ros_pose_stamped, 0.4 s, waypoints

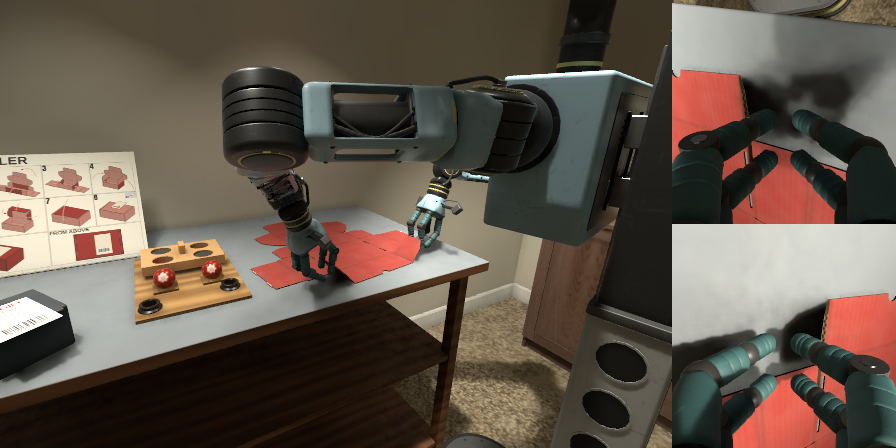R 399 -128 40, 3 42 -91, 5 90 42, 10, tips 19 -14 131, 19 13 131, -19 13 131, -19 -14 131. L 419 221 40, -2 -43 -90, 6 90 -43, 10, tips 19 14 131, 19 -13 131, -19 -13 131, -19 13 131. Base. Camera -147 684 385, 71 -64 -30, -66 -75 2
right_pose: {position: {x: 0.3986, y: -0.1283, z: 0.0396}, orientation: {x: 0.028, y: 0.976, z: 0.217, w: 0.007}}
right_gripper: {position: 0.0104}
right_thumb: {thumb_x: 0.0186, thumb_y: -0.0137, thumb_z: 0.1311}
right_index: {index_x: 0.0186, index_y: 0.0130, index_z: 0.1306}
right_middle: {middle_x: -0.0186, middle_y: 0.0131, middle_z: 0.1307}
right_ring: {ring_x: -0.0186, ring_y: -0.0140, ring_z: 0.1312}
left_pose: {position: {x: 0.4187, y: 0.2208, z: 0.0405}, orientation: {x: -0.030, y: -0.975, z: 0.219, w: 0.005}}
left_gripper: {position: 0.0102}
left_thumb: {thumb_x: 0.0185, thumb_y: 0.0136, thumb_z: 0.1311}
left_index: {index_x: 0.0186, index_y: -0.0128, index_z: 0.1306}
left_middle: {middle_x: -0.0186, middle_y: -0.0126, middle_z: 0.1305}
left_ring: {ring_x: -0.0186, ring_y: 0.0133, ring_z: 0.1311}
base: {forward: 0.0000, left: 0.0000, turn_left: 0.000}

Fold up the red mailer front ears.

right_pose: {position: {x: 0.4016, y: -0.0802, z: 0.0543}, orientation: {x: 0.028, y: 0.986, z: 0.161, w: 0.006}}
right_gripper: {position: 0.0115}
right_thumb: {thumb_x: 0.0186, thumb_y: -0.0144, thumb_z: 0.1312}
right_index: {index_x: 0.0186, index_y: 0.0139, index_z: 0.1314}
right_middle: {middle_x: -0.0186, middle_y: 0.0139, middle_z: 0.1314}
right_ring: {ring_x: -0.0186, ring_y: -0.0134, ring_z: 0.1314}
left_pose: {position: {x: 0.4160, y: 0.1735, z: 0.0546}, orientation: {x: -0.031, y: -0.986, z: 0.161, w: 0.002}}
left_gripper: {position: 0.0120}
left_thumb: {thumb_x: 0.0185, thumb_y: 0.0134, thumb_z: 0.1311}
left_index: {index_x: 0.0186, index_y: -0.0140, index_z: 0.1313}
left_middle: {middle_x: -0.0186, middle_y: -0.0140, middle_z: 0.1313}
left_ring: {ring_x: -0.0186, ring_y: 0.0132, ring_z: 0.1311}
base: {forward: 0.0000, left: 0.0001, turn_left: 0.000}
